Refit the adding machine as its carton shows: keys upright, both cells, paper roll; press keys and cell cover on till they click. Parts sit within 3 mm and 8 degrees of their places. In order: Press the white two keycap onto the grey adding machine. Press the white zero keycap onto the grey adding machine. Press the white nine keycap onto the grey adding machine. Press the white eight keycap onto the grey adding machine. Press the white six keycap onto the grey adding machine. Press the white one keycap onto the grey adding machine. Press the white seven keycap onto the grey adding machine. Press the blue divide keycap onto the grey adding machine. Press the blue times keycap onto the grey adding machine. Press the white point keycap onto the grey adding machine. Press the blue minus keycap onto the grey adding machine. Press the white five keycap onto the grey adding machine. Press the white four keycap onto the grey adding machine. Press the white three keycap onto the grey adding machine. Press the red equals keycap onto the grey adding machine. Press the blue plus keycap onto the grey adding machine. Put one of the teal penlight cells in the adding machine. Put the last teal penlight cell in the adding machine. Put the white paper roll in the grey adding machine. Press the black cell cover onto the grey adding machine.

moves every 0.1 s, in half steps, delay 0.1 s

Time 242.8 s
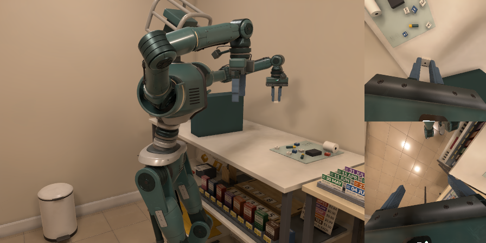C514 R547542502500600500534500594110e484501462 L625574669501600500400501509021e561540701

L461460539498452501500
L478480521500470500500
L493492507500488500500
hold
hold
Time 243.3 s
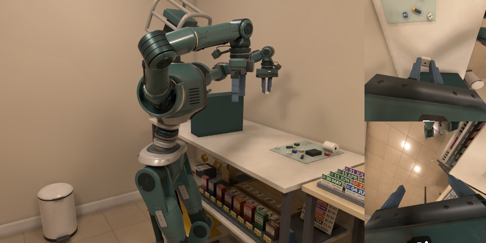C514 R547543502500600500534500594110e484501462 L616564677500600500403500476021e553539705

hold
hold
B498502503
B494506514
B488513529
B482519544
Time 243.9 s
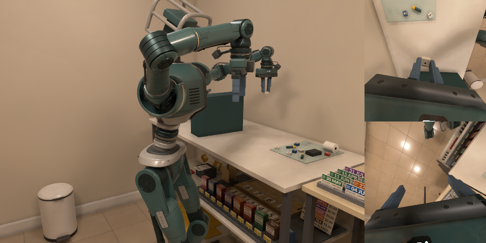C514 R548543503500600501533500594110e485501463 L614564680500600500403500475021e551539707

L499502506 B476525555
B472529565
B469531571
B468531573
B468531572
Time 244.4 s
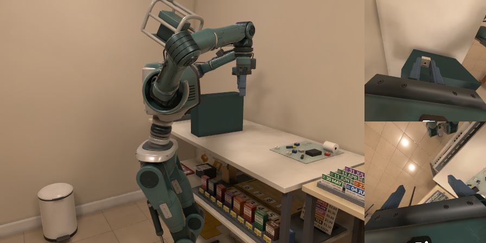C514 R556543535499600500512500599110e503501482 L584565721500600500411500455021e516539734

B471529569
B474526561
L502500499501500502500 B479522550
B484516537
B491510522
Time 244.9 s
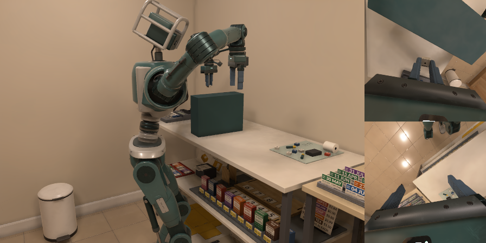C514 R555542574500600500487500599110e518501510 L536565761500600500425500434021e465539757

hold
hold
hold
hold
hold
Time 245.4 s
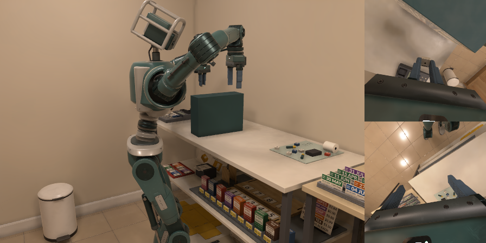C514 R555543577499600500485500599110e519501512 L531564764499600500426500432021e463539758

hold
hold
hold
hold
L480512517500484500500
L456526535500468500500
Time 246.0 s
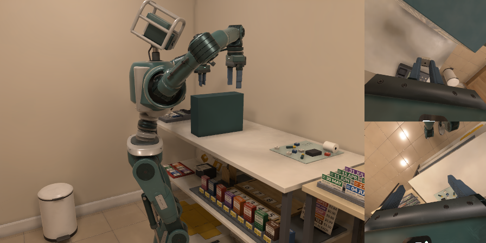C514 R555543577499600500485500599110e519501512 L531565764500600500426500432021e463539758

L431540555500460500500
L415550568500460500500
L408554575500460500500
L408556575500460500500
L409556574500460500500
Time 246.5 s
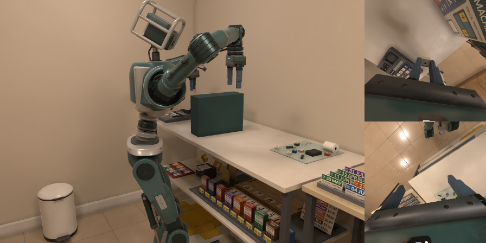C514 R555543577499600500485500599110e519501512 L513575779499600500453500412021e444537755

L409556574500460500500e447498479
L409558574502460499500
L411562573502460499500
L411562573500460500500
L413564571500462500500
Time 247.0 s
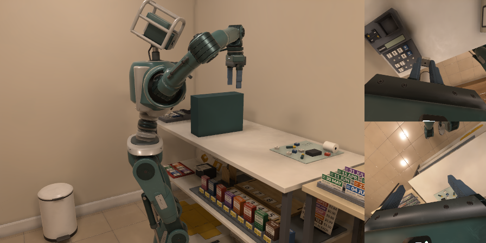C514 R555543577499600500485500599110e519501512 L488591798500600500489500401021e431535750

L414568570501462502500
L416572569501460502500
L422576563500460500500
L430580558502460499500
L452574540502460499500
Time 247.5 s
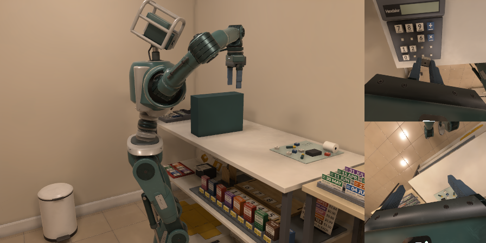C514 R555543577499600500485500599110e519501512 L465610816500600499525499403021e433537751

L476562522500464500500
L492540510500476500500e523518507
L499520503501490502500
L500508500
L502502499500500500500
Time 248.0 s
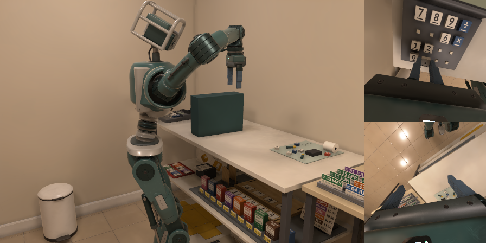C514 R555543577499600500485500599110e519501512 L458623823500600500549500413021e441542754

L502502499
hold
hold
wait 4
L502500499
hold
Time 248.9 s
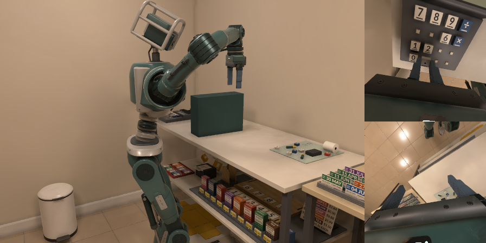C514 R555543577499600500485500599110e519501512 L458624822500600500549500413021e441542754

hold
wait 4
Re501490497 L498510497e512490504
L495518496498498501500e517494504
L495520496e512502504
L499520498e508506502
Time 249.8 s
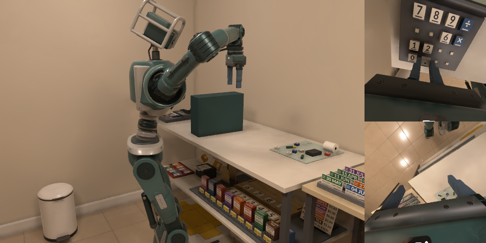C514 R555543577499600500485500599110e519500511 L457626822499600499550500413021e443541755

L497518499
L499520498
L498528497
L498528497
L498530497
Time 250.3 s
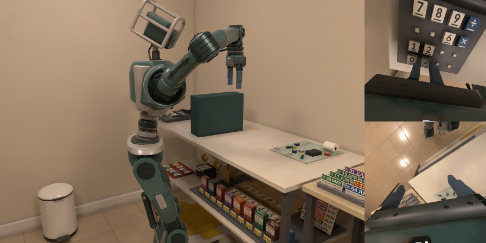C514 R555543576499600500485499599110e519500511 L458629822500600500550500414021e445542756

L498532497
hold
hold
L498516497
L499504498497502499510
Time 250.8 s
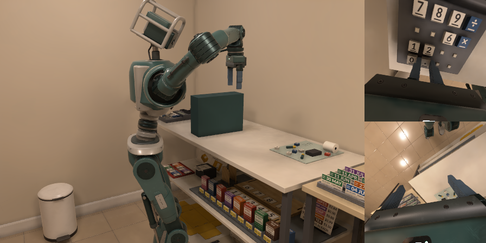C514 R555543576499600501485499599110e519500511 L458629822500600500550500413021e446542756

L499500498497502499503
hold
hold
hold
hold
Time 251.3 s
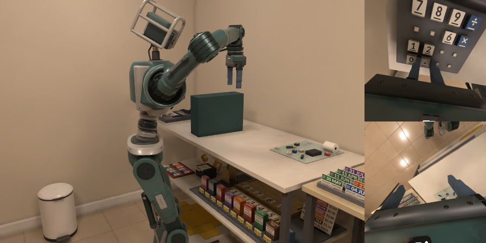C514 R555542577499600500485500599110e519500512 L457629822500600499549499413024e445542756

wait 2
L500494500
L502484499
L505466497
L511450491500504500500
Re500498500 L526432477500526500500e457470484
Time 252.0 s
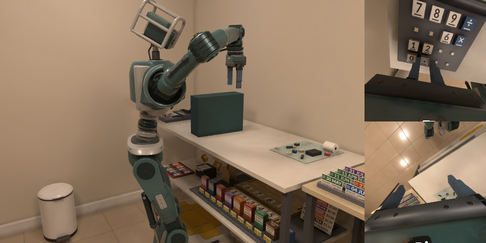C514 R555542577499600500485500599110e519500511 L458625822500600499549499413024e442541755

L548420463500552500506
L569414447502574499500
L583416436502584499500
L592422428500588500500
L597428425499588498500
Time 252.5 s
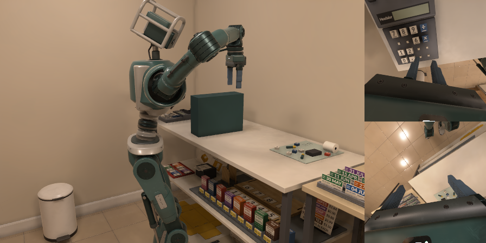C514 R555543577499600500485500599110e519500511 L472605811500600500502500400030e431533750

L598434422497588499500
L599438421498588501500
L601442420500588500500
L601444420499586498500
L601446420499586498500
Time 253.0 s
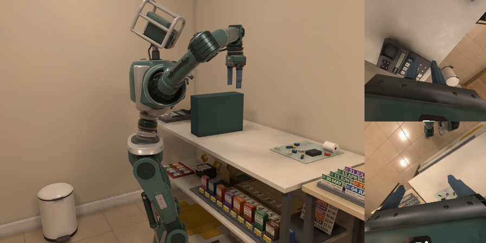C514 R555543577499600500485500599110e519500511 L500585788500600501423500436030e436533752

L604446421500586500500
L604448421500588500500
L601450420498588501500
L598452422500586500500
L592456428500584500500
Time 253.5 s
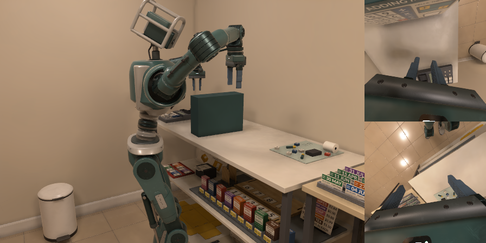C514 R555543577499600500485500599110e519500511 L525573769500600500400500503030e454537757

Re501500502 L574466444500578500500e585506501
L553476460500566500500
L527488479499538498500
L507498493500514500500
L500500500500502500500
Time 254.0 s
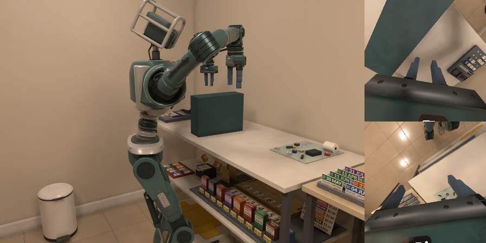C514 R555543577499600500485500599110e519500511 L542564756500600500421500561030e473539758

hold
B501499499
B504496491
B510488476
B517480459
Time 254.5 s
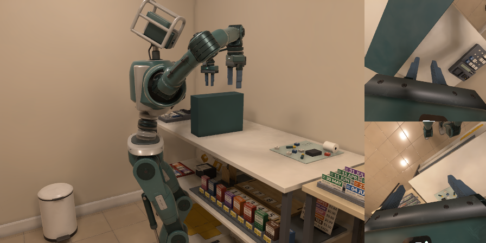C514 R555542576500600500485500599110e519500510 L544564755500600500422500562030e475539757

B522473446
B525468437
B526467434
B525468437
L498500501 B522473445
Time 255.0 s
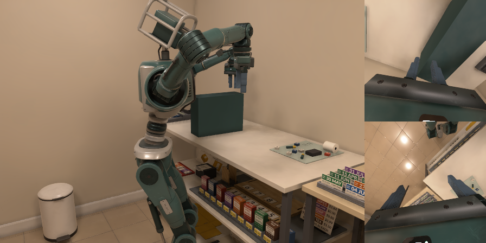C514 R557543545499600500505500600110e508500488 L581565723500600500435500576030e514539739

B518479457
B511487472
B504495489
hold
hold
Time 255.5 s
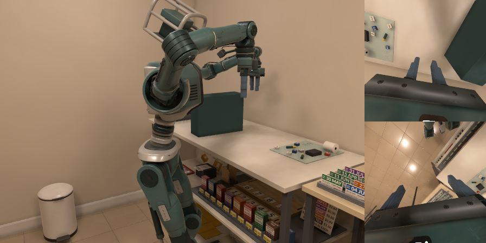C514 R555543523499600501519499598110e499500474 L603564696500600501447499585030e539539722

hold
hold
hold
hold
L502502496500504500500
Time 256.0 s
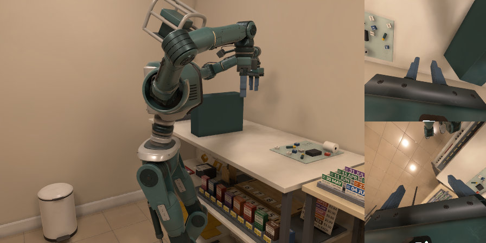C514 R555543524500600500519500598110e499500475 L603565697500600500446500584030e538539722

L514514477500528500500
L526528455500554500500
L541544434500572500500
L550554419500582500500
L553558412500586500500
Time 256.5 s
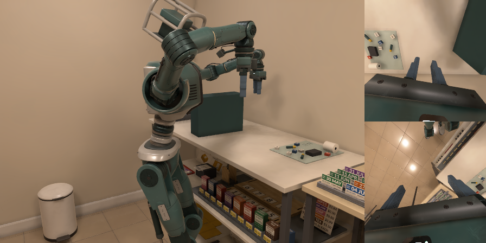C514 R555542524500600500519500598110e499500475 L608570689500600500477500597030e544541719

L553558412500586500500
L553560412500586500500
L554560414501586497500e558518442
L553560415501586497500e554514440
L551562416499588498500
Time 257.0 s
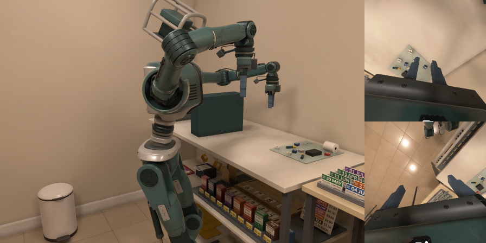C514 R555542524500600500519500598110e499499475 L624587663500600500560500580030e564547702

L551564416500588500500
L551566416500588500500
L549570420499586498500
L548574422499586498500
L544582427501586497500
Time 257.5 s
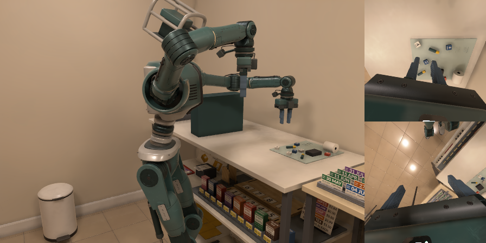C514 R555543524500600500519500598110e499500475 L636603643499600500598501520030e574552685

L539584438501586497500
L527574460499580498500
L514558482499566498500
L505536497501540497500
L500516500501518497500
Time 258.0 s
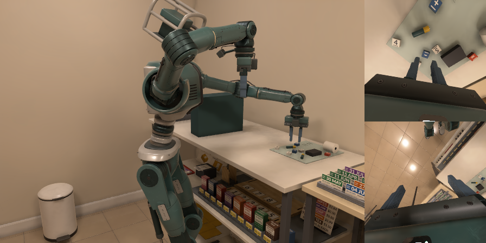C514 R555543524500600500519500598110e499500475 L644623630499600500586501449030e579559665

L500504500
hold
hold
hold
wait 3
L499500503
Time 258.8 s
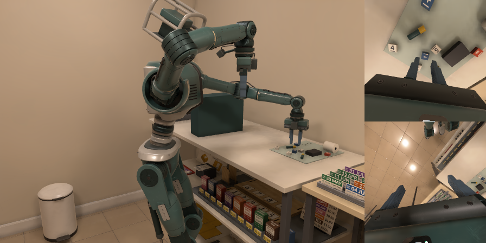C514 R555543524500600500519500598110e499500475 L644625630500600500582500443030e578560665

hold
hold
hold
L500518500
L500534500498498501500
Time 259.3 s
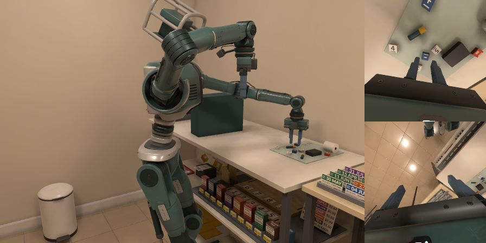C514 R555543524500600500519500598110e499500475 L644625630500600500582500443030e578560665

L500540500
L500534500
L498526501
L500518500
L502510499
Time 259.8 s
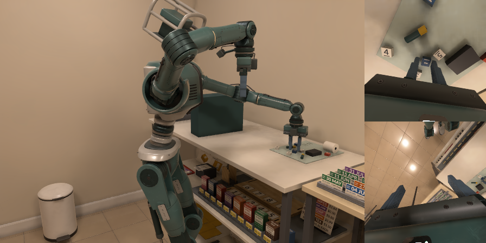C514 R555543524500600500519500598110e499500475 L644634630500600499583500444030e578564662

L500506500
hold
L498500501500500500482
L500500500e504494500
hold
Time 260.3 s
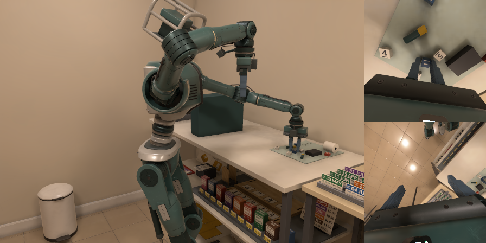C514 R555543524500600500519500598110e499500475 L644635630500600499582500443022e578564662

hold
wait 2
L500486500
L499468503
L495442510
L487422517501498502500
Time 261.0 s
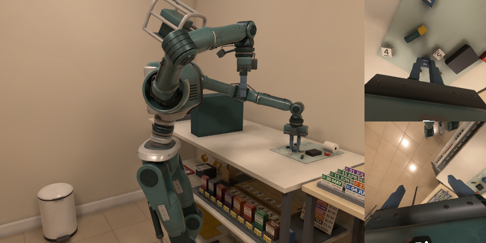C514 R555543524500600500519500598110e499500475 L644631631500600499582500443021e578561666

L474410538501484502500
L461408558500470500500
L453414572498464501500e470466599
L447420578499462503500e463464594
L443428583499462503500e457470589
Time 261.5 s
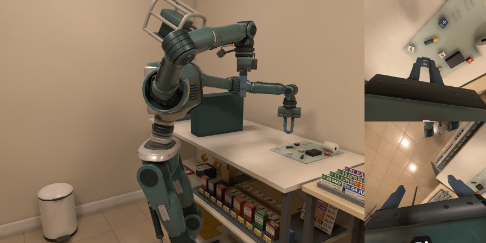C514 R555543524499600500519500598110e499500475 L636610642501600500591499459021e574554684

L442432584501462502500e449472584
L441434587501462502500
L439438588499462503500
L440442589499462503500
L439442590499462503500
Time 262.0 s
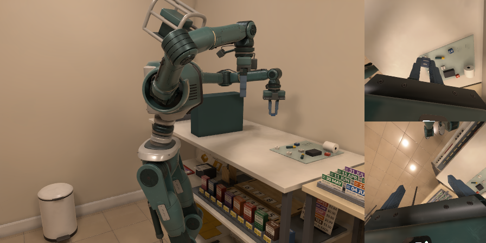C514 R555543524500600500519500598110e499500475 L621591664500600500600500492021e560547706

L439444590501462502500
L439446590500462500500
L438446593500462500500
L438448593499462503500
L438450593501462502500
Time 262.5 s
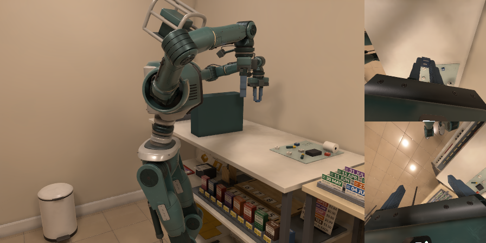C514 R555543524499600500519500598110e499500475 L605576688501600500596500527021e540541721

L440452589501462502500
L450460571500464500500
L465472553500466500500
L482488528501478502500
hold
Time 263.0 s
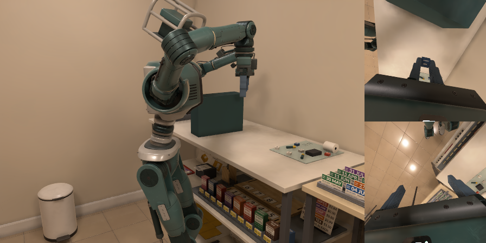C514 R555542524500600500519500598110e499500475 L590565709500600500582500558021e523537728

L500500500
hold
B499500501
B492503505
B480507512
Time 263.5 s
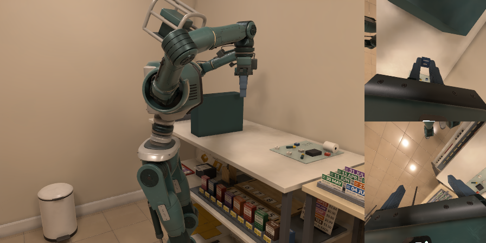C514 R555543524500600500519500598110e499500475 L590565710499600500580500561021e522537728

B465511521
B453514528
B446517533
B443518535
B444517534
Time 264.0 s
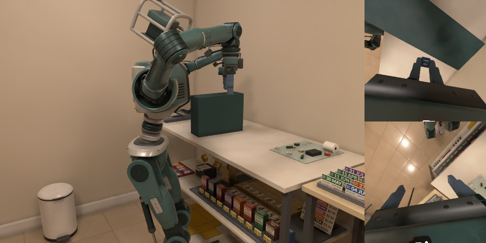C514 R543543540499600500511500599110e491500486 L562565728499600500574500567021e494537740

B450515530
B460512524
B473508517
B488504508
hold
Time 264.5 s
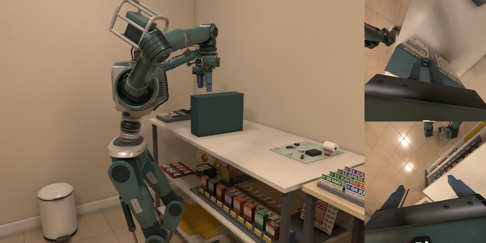C514 R525542558500600500500500600110e480500499 L526564747500600500567500574021e457537752

hold
hold
hold
hold
hold
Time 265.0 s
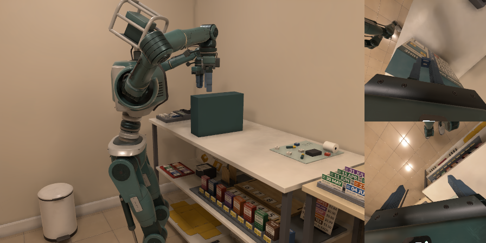C514 R526542558500600500500500600110e480500499 L526565747499600500567500574021e457537752

hold
hold
L482512521500484500500
L466528543500470500500
L448542564500464500500
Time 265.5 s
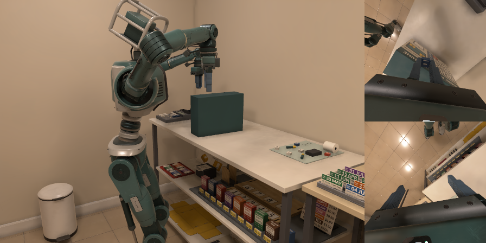C514 R526543558499600500500500600110e480500499 L523566750499600500561500579021e455537752

L438550574500462500500
L435554581500462500500
L433554582500464500500
L433556582500464500500
L433556582500462500500e458496489
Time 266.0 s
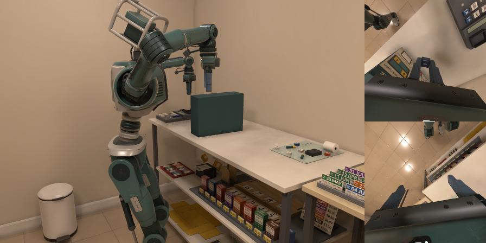C514 R526543558499600500500500600110e480500499 L505582772500600499528501596021e434532750

L435558581500462500500e469502491
L437560580500464500500
L436562578500464500500
L437562577503464501500
L439564576503464501500
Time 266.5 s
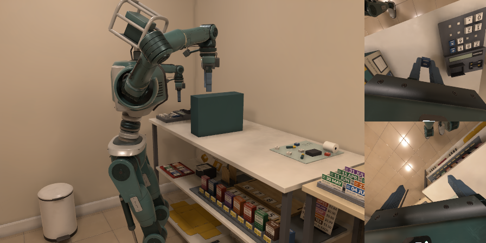C514 R526543558500600500500500600110e480500499 L487598793500600499494501600021e429532748

L440570573500462500500
L443576571500462500500
L451580564500464500500
L464574544501464502500
L480560524501466502500
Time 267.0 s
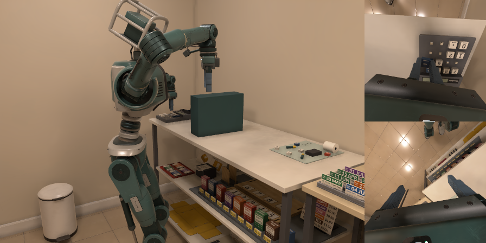C514 R526543558500600500500500600110e480500499 L474616810500600499464501593021e435536750

L492540510500476500500
L498522504
L500508500502498499500
L502502499
hold
